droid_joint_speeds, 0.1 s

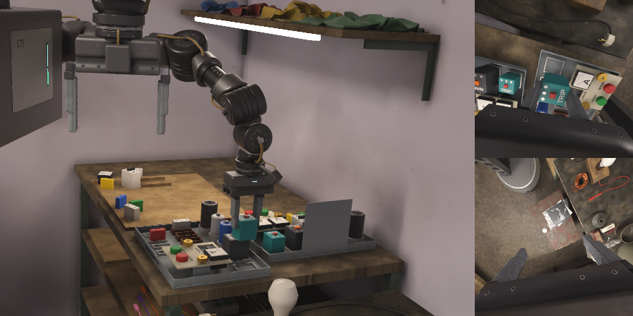R joints 153 46 -147 97 -83 37 -163, 461 -478 448, 0 0 -100, 97 26 0, 110. L joints 92 -6 -122 53 -65 21 -85, 621 53 123, -1 0 -100, -85 -53 1, 45. Torso joints 846. Camera 699 -1308 628, -8 97 -25, 99 9 7

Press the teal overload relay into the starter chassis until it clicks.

[0.00, 0.01, -0.01, 0.00, 0.00, 0.00, -0.01, 0.00, -0.35, -0.28, -0.33, -0.69, 0.21, 0.28, -0.25, 0.70, 0.001]
